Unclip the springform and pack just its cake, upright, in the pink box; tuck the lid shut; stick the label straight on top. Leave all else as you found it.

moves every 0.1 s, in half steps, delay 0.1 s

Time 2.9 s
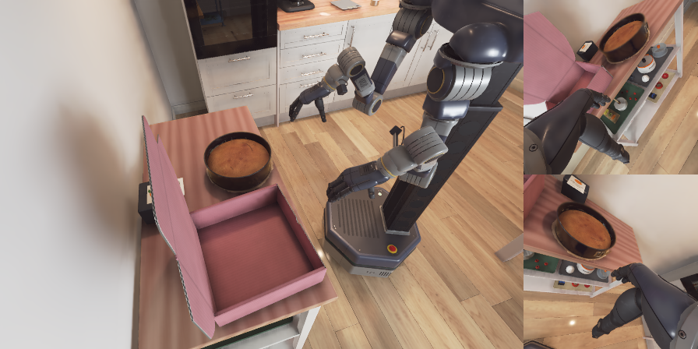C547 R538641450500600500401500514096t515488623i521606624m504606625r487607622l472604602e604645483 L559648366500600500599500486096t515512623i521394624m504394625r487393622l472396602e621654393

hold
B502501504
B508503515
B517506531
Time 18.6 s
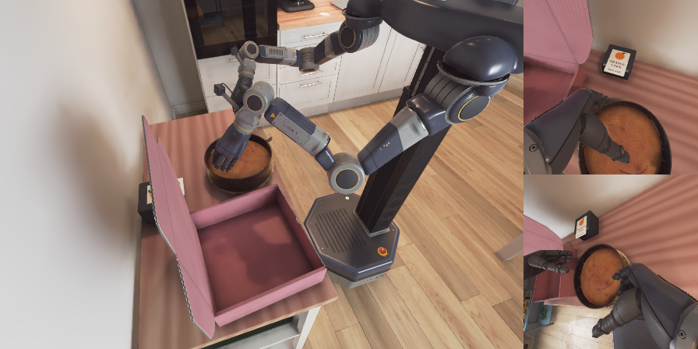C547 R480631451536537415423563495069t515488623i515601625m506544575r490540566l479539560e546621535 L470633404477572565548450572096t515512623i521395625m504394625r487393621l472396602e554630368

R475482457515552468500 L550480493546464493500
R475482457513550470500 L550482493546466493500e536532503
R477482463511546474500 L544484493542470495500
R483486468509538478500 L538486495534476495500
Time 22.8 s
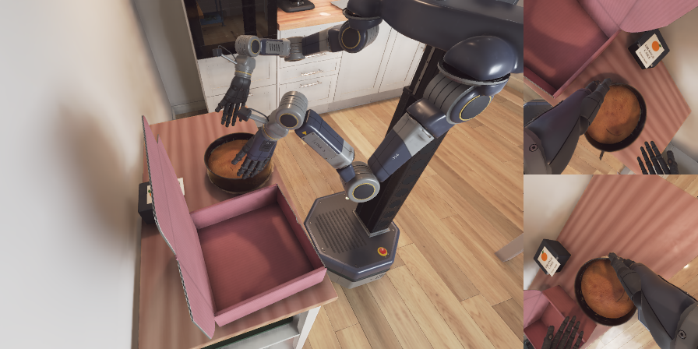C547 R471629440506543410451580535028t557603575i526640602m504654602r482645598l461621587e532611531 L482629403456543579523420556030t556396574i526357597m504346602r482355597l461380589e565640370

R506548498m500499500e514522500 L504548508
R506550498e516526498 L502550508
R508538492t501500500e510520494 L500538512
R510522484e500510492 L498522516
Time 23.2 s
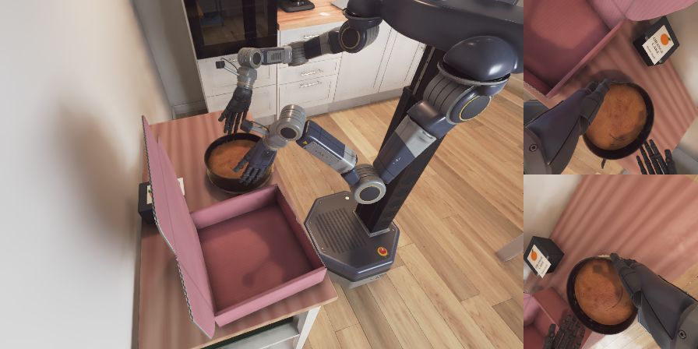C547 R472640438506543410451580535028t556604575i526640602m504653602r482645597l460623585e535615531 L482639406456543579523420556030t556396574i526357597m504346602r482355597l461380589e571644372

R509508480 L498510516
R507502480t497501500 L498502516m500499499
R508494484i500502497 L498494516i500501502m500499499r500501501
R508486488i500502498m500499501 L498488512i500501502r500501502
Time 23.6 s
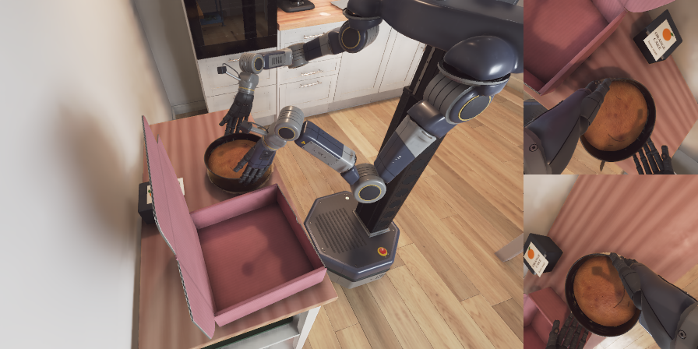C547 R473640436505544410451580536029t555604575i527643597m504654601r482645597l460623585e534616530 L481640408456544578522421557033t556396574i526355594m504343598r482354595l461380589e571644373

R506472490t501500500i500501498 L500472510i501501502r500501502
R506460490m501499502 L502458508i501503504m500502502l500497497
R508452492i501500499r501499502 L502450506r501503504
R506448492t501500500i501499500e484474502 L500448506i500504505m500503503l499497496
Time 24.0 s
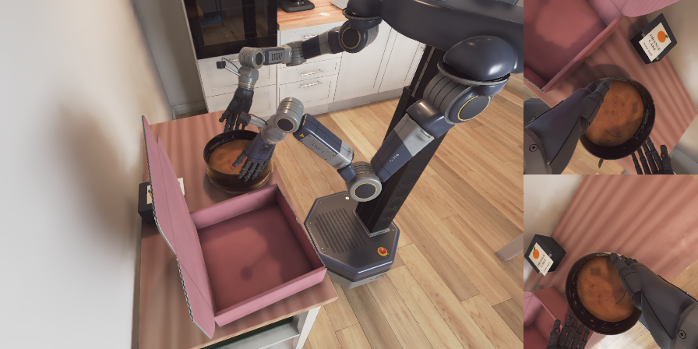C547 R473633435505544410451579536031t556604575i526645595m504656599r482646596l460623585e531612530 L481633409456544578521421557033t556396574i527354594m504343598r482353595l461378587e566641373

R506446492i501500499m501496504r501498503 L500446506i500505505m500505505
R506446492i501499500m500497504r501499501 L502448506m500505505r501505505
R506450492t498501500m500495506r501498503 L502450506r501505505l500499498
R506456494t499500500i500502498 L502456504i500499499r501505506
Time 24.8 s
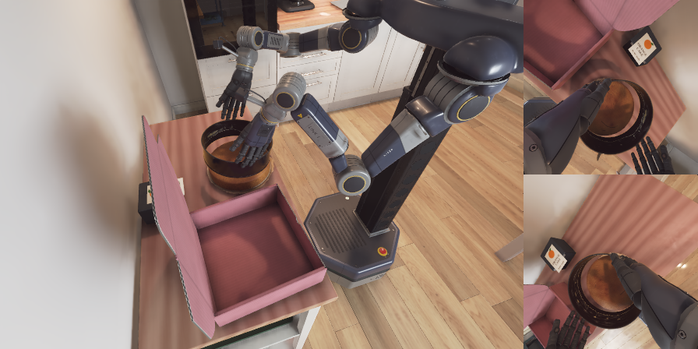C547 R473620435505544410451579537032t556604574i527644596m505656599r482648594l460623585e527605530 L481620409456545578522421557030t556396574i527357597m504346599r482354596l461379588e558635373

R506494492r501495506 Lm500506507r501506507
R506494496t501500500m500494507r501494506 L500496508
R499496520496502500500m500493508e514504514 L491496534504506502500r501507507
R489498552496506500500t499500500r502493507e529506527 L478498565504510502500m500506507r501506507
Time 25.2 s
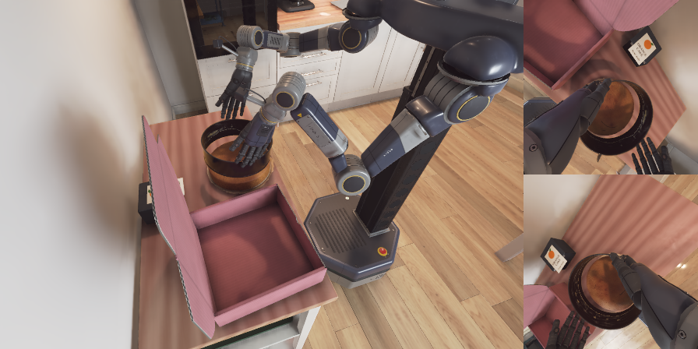C547 R472619438503545411451579538031t557603574i527643596m505655600r482646595l460623585e528605531 L480619411457545578522421557030t556396574i527357597m504346600r482354596l461379588e557634373

R484498574494508498500t498501500e537510531 L468498589504512502500
R480498585494510498500m500493507e541512531 L463496599504512502500m500506507r502507507
R480498587496510500500r501493507e541510527 L463496603504514502500
R480496587496510500500t501500500m499492508e537508523 L463496603506514502500m500506508
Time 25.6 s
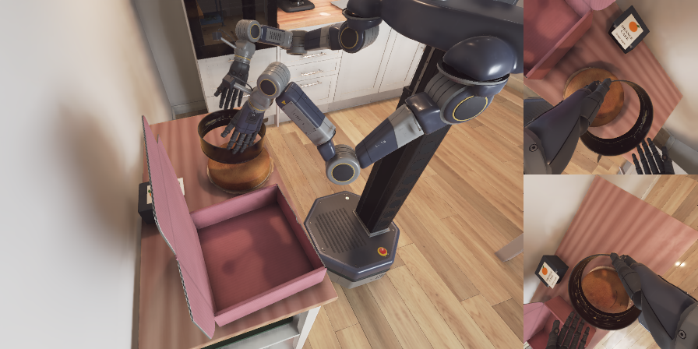C547 R466620461495545411455579542030t556604574i527643596m505654600r483645596l460623585e537606539 L471620433465546582527421555030t556396574i527357597m505346601r483355597l461379588e550628380

R480496585494510500500m499491509r501493507e535506521 L463496603506514502500
R478498585494510500500r501493508e530506517 L463496603506514502500m500507508
R478496587494510498500e526504513 L463496603506514504500m500510510r501507508
R480498585494510498500t499500500m500491509e522502511 L465496603506514504500
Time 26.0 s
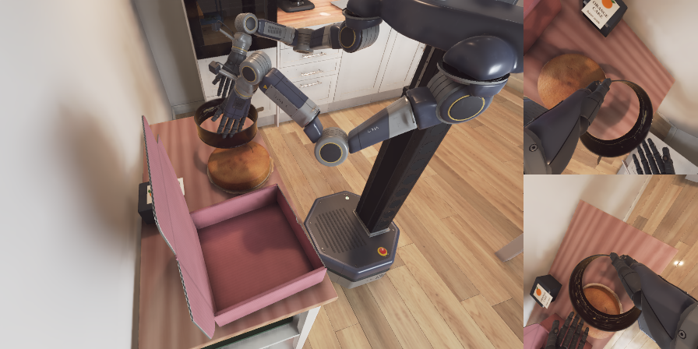C547 R461620480487545411459579546030t557604574i527643596m504653601r482645597l460623585e545606543 L463620451472546584532421553030t556396574i527357597m505346602r483355597l461379588e544618390

R482506575494508500500e516504508 L471504597506512502500m500507508
R484518562494506500500e514510504 L476516585508510502500m499505505
R487532546m499491509 L482530569m499505505r500507507
R491544530494500500500 L488540554506504502500m499506507
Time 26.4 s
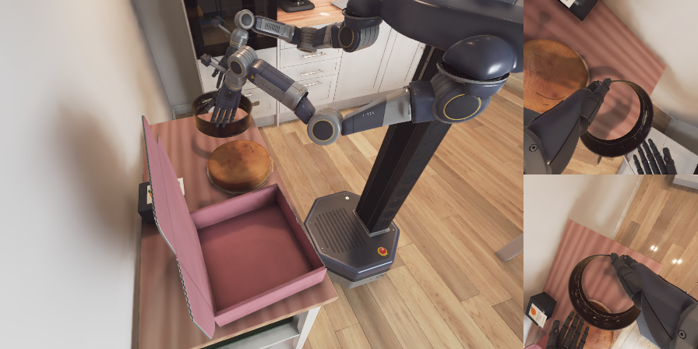C547 R456625497482545412462579548029t555604574i527643596m505653602r482644598l460623585e549607545 L457625467477545586535421551030t556396574i527357597m505347603r483356598l461379588e542610400

R496548514494500502500 L495544538m499505505
R500548500r502494507 L501544526
R504542490494498500500m499491510 L504540516r501505505
R504536486 L506532512m500504503
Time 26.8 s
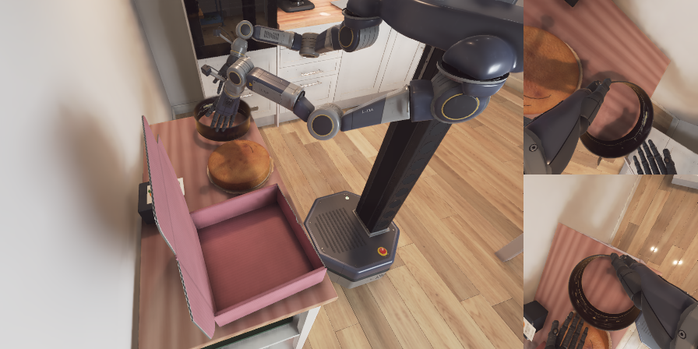C547 R455635501481545413462579549029t555604574i527643596m504653602r483645598l460623585e551612543 L455636471477546586535422551029t556396574i527357597m504348604r482357599l461379587e543611402

R504528486m499491509r501494506e502514494 L506522512m500504503
R504522488r500495505 L506520510m499504502r501504504
R502512496 L506514502m498503501r500503503
R502506502m499493507 L504504494m498502500
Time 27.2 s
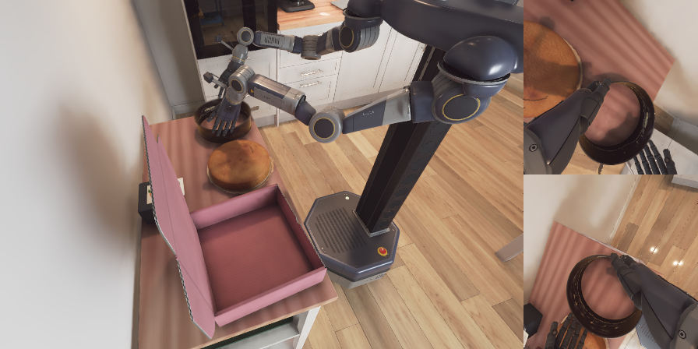C547 R455640502481545412462579548028t555604574i527643596m504650605r483642601l460623585e552614543 L455641471477545586536422551029t556396574i527357597m505349603r483357599l461379587e544613402

R504500508 L504498486508502500500m498502500
R504494512r500499502 L505494482m498500499
R504476510r499502498 L504476486m500498499
R502456504m499497503r499504495 L504456492m501497499r500497498
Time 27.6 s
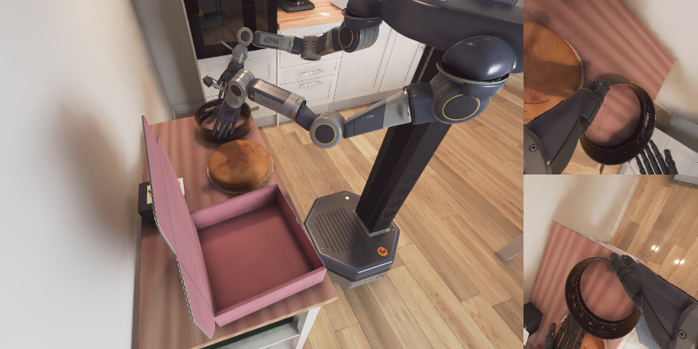C547 R455637504482543411462580546026t555604574i527643596m504646610r483641602l460623585e552614543 L456637468478543588536420548029t556396574i527357597m503348602r483360602l461378587e544615400

R504442498m500504496 L504442494m501498499r500496496
R506436490m500503497e486466510 L508436488e486476492
R511448466500496500500m501507492 L517448466500496500500e493498476
R516466440500492500500m501505494 L526466439500492500500r500501500
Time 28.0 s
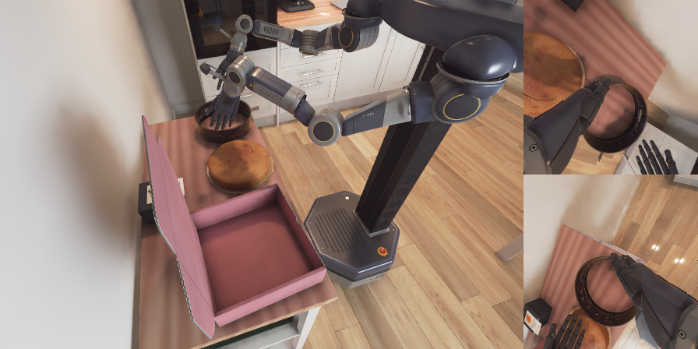C547 R456626501483543411461580546027t556604574i527643596m504649606r483641602l460623585e550608545 L457626464477543587536420549030t556396574i527357597m504347602r483358602l461378587e542613397

R522484413500490500500 L538486417500490500500r499497496
R527496397500488500500 L545498401500490500500
R531502391500488500500e478508485 L547504395500490500500
R531502389500488500500e472502483 L547502395500488500500
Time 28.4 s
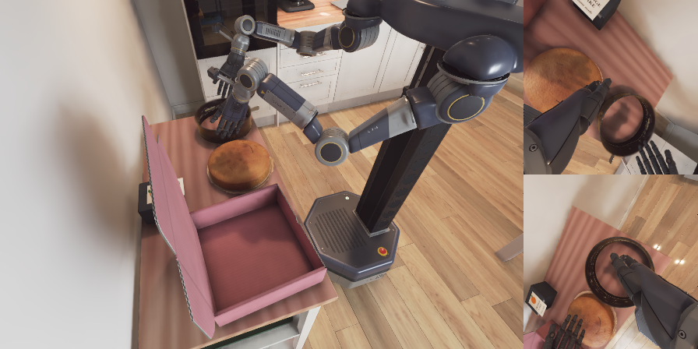C547 R462625476492543410457580542029t556604574i527643596m504653602r483641602l460623585e546609543 L467625441469543585531420552030t556396574i527357597m504347602r482359602l461378587e548625386

R529500391500488502500e467502479 L547502395500488500500
R529502391500486500500e461504473 L547504395502488500500
R529502389500486500500e455502467 L547504395502488500500
R527502391500488500500e453500465 L547504397500488500500
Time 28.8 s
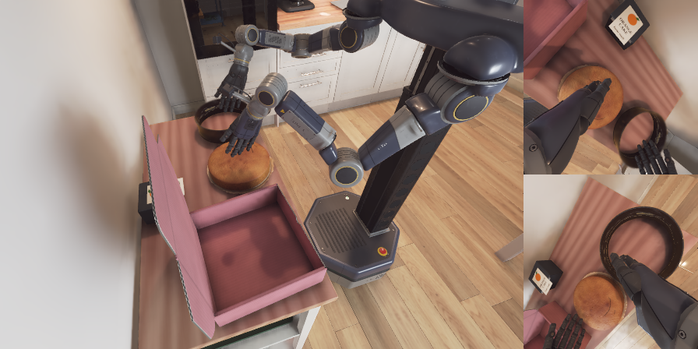C547 R468626451501543410453580538029t556604574i527643596m504653602r483641602l460623585e538610537 L476626417460542581526420554030t556396574i527357597m504347602r482358602l461378587e557635376

R525500403500490500500e457498465 L541502407500490498500
R522500421500492500500e465496471 L534502423500492498500
R515500456 L521502455
R506498486498498500500 L510500486
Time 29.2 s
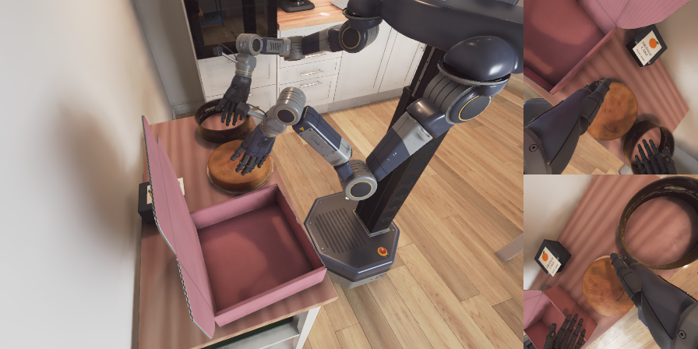C547 R472626437505543410452580536029t556604574i527643596m505653602r483641602l460623585e530609531 L481626404457543579523420555030t556396574i527357597m504347602r482358602l461378587e563639371

hold
hold
hold
hold
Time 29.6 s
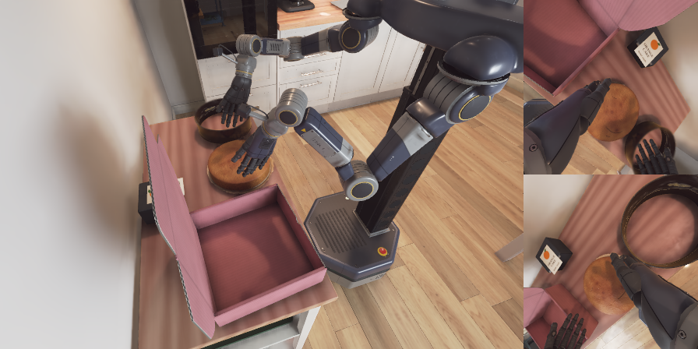C547 R472626438506542409451580534029t556604574i527643596m504653602r483641602l460623585e530609531 L482626404457543579522420556030t556396574i527357597m504347602r482358602l461378587e563639371

R504520496 L502520498
R504544496 L502544498
R504560496 L502562498
R502568496e518530495 L502570500
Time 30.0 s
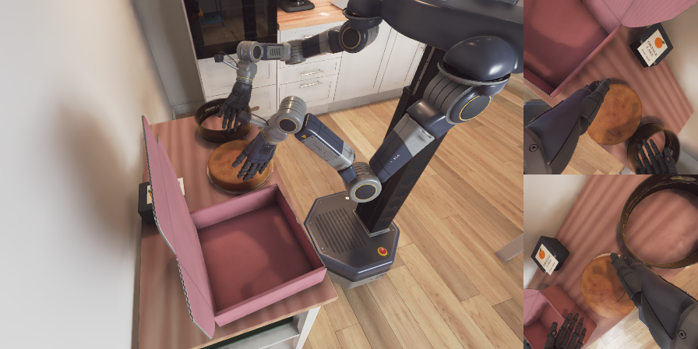C547 R472634437506542409451580534029t556604574i527643596m505653602r483641602l460623585e533614530 L482635404457543579523420556030t556396574i527357597m504347602r482358602l461378587e568643371

R504568496 L502566502
R506558494502500502500 L500556506
R506538488 L498538512
R507520482 L496520516
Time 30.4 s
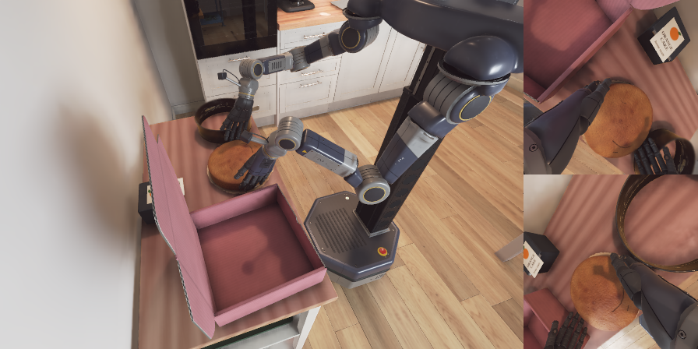C547 R472648435505543410451580535029t556604574i527643596m505653602r483643600l460623585e536620528 L481648406457543579523420555030t556396574i527357597m504347602r482358602l461378587e575646373

R509508476 L497508520
R511500472r500502497 L497502522
R511498474m500500501r500501498 L497498520r500498497
R511496476i500499502m500500501 L496498516502500502500m500501502
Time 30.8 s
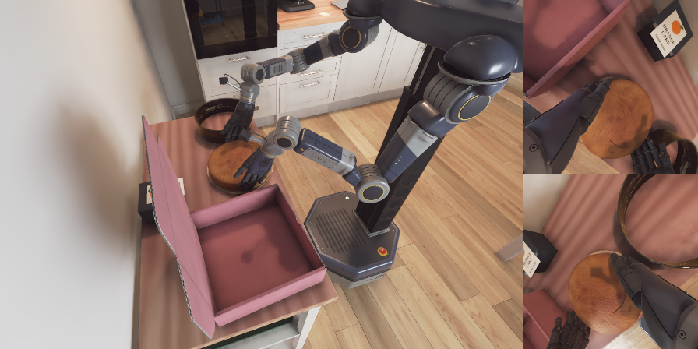C547 R473648432504545411451578537032t556604574i527645594m505656598r483647595l460623585e534620526 L480649409456544578522421557031t556396574i527356596m504345599r482354596l461378587e574646374

R509490478i500499502r500500499 L498490514m500501502r500503503
R509480480i500499502m500496505r499499500e490492496 L500480512r500501500
R509458482i500497504r500498501e484482498 L500458510i500502502m501503504r500504503
R509438482m500495506r500497502e478476497 L502436508i500502503r501502500
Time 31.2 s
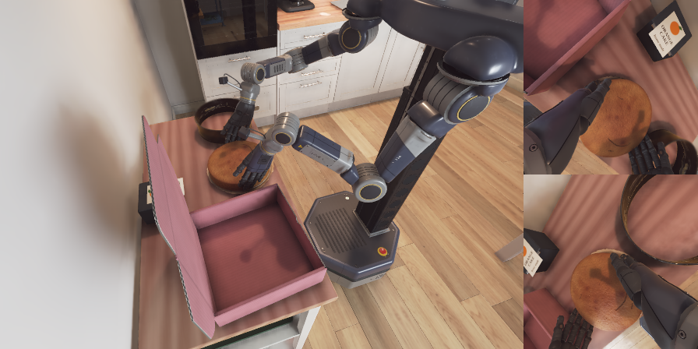C547 R473643430504545411451579537032t556604574i527644596m504658596r481648594l460623585e532618526 L479643410456545578521421557031t556396574i527357597m504343598r481353596l460378587e572645374

R511426480m500494507r501497502e474472495 L504424506e462476489
R509422478m500493508r501498501e470468491 L502422500i500499500r502504502
R505426472498498498500m500499501e464464483 L505428478502498500500r500499500
R509434454498496500500i500500499m500501499e457462471 L509434460502496500500m500500499l499498497
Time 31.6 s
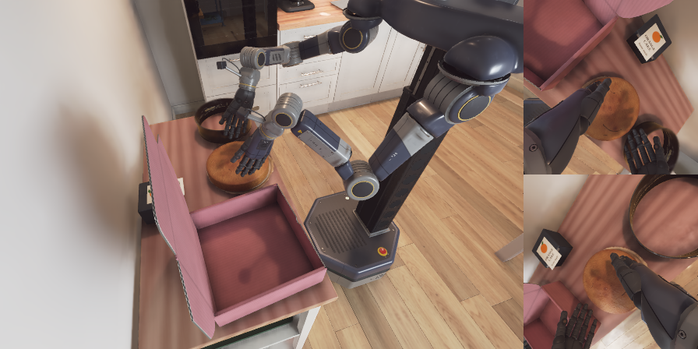C547 R475629426506543410451580535028t556604574i527643597m504651604r482644599l460623585e525610524 L480629409456543578522420556030t556396574i527356597m505347603r483356597l460378587e563639372

R512450428498494500500m500502498e453466457 L514450434502496502500i500499498
R515468408500492500500e448472435 L520468413500494502500
R517484393500492500500e452480425 L521484401500492500500i500499499
R517494387498492500500e458484417 L521496395500492500500i500501501
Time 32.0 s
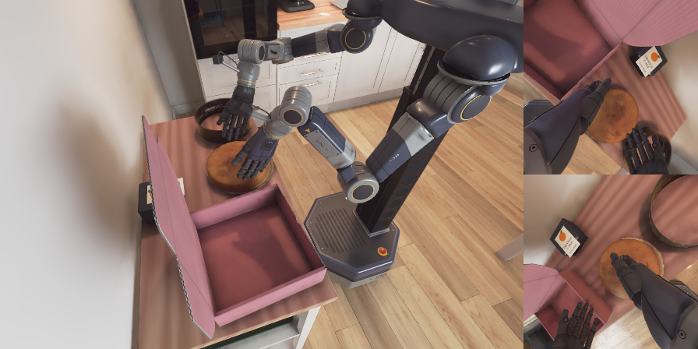C547 R477621407511543410449580532029t556604574i527643596m504653602r482644599l460623585e514603511 L483621391451543576519420557031t556396574i527355595m505347602r482355597l460378587e563637366

R517498387500492500500e463484409 L523500393500492500500
R517498387500492502500e469482405 L523498393500492500500
R519498387500492502500e477482405 L521498395500492500500
R517498389500492500500e485482402 L521500395500492500500
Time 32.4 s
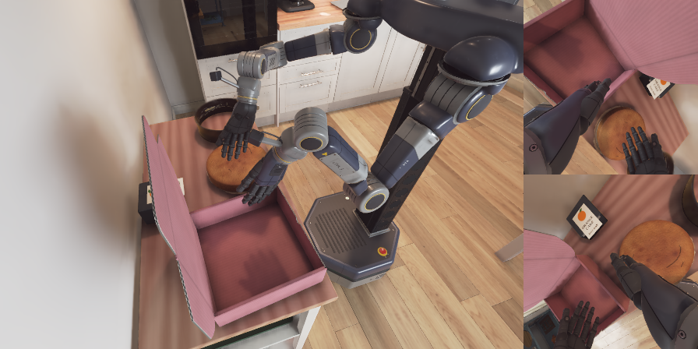C547 R481621378518543411447580528029t556604574i527643596m504653602r482644599l460623585e507599490 L487621364446543573515420558030t556396574i527357597m505347602r482355597l460378587e566638358

R517498389500492500500e493480398 L521498395500492500500
R517500389498492500500e501482396 L521498395500492500500
R517502391498492500500e509482398 L521502399500490500500
R517504397500494502500e517480401 L521506405500492500500
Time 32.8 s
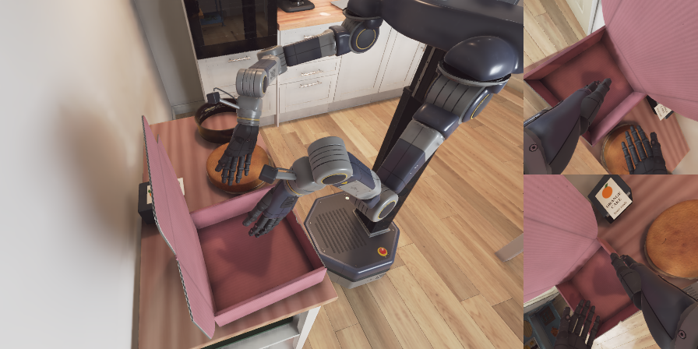C547 R484621356523542412446580525029t556604574i527643596m504653602r482644599l460623585e507595468 L491621343442542570512420559030t556396574i527357597m505347602r482355597l460378587e569636350

R514518418500496502500 L516518424498494500500
R510534442500496500500 L510534446498494500500
R505552472 L505550474
R502562492 L502562496
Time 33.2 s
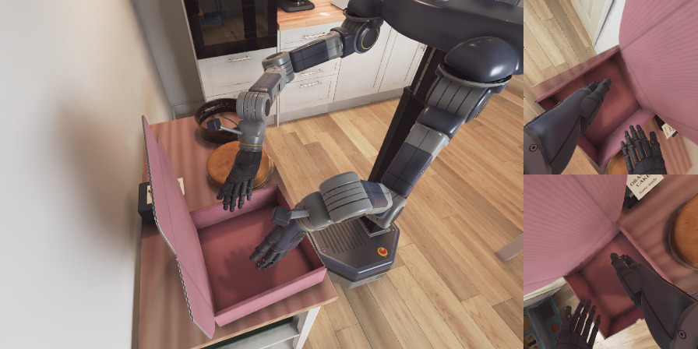C547 R486629341526543414445580523029t556604574i527643596m504653602r482644599l460623585e511596454 L493629329440543568510420559030t556396574i527357597m505347602r482355597l460378587e573637348

R502568502 L500566504
R502566502 L500564506
R504554500e508518498 L502554506
R504538500 L502540504
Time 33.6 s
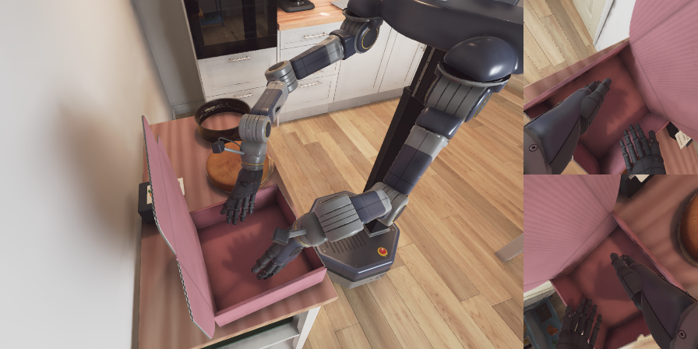C547 R487644340526543413445580523029t556604574i527643596m504653602r482644599l460623585e513602453 L493644330440543567510420559030t556396574i527357597m505347602r482355597l460378587e578643353

R502526502 L500526504
R500516506 L500516502
R493506518 L510506488
R485500530 L519498473
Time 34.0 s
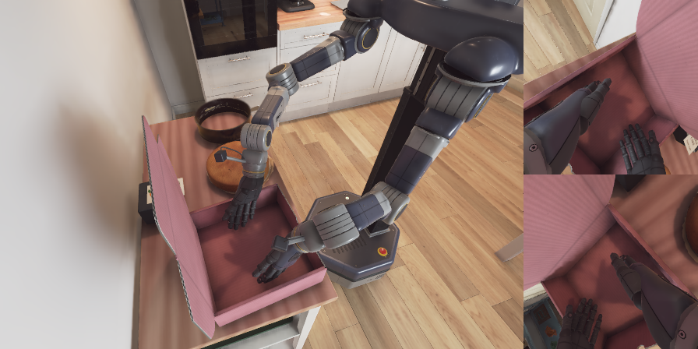C547 R486648342526543413445580523029t556604574i527643596m504653602r482644599l460623585e514604454 L493648328440543567510420559030t556396574i527357597m505347602r482355597l460378587e580644354

R489498524 L513496482
hold
R502496504 L502498502
hold
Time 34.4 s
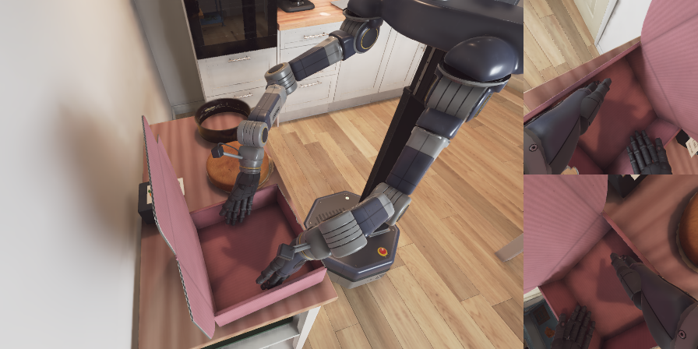C547 R484647345525543413445580523029t556604574i527643596m504653602r482644599l460623585e513605457 L495648326440543567510420559030t556396574i527357597m505347602r482355597l460378587e580643353

hold
hold
R502498504 L500498504
R500498506 L500498506
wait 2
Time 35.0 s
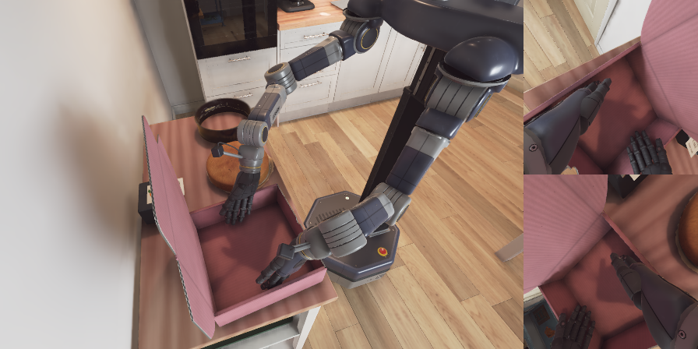C547 R484647345525543413445580523029t556604574i527643596m504653602r482644599l460623585e513605457 L495648326440543567509420559030t556396574i527357597m505347602r482355597l460378587e580643353

hold
R502478504 L502478502
R502456504 L502456500
R500440504r500502498 L502440500
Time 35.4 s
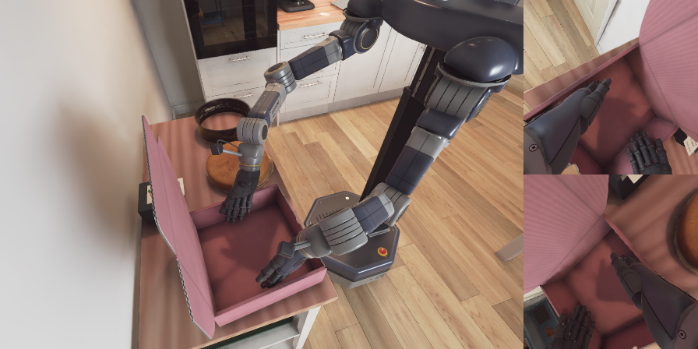C547 R484643345525543413445580523029t556604574i527643596m504653602r482644599l460623585e512603457 L495643326440543567509420559030t556396574i527357597m505347602r482355597l460378587e578642352

R500432506r500502497e488464500 L504432500
R498422508 L504422500
R496420514r500502497 L502420504
R495438540498502500500 L497436528500504500500
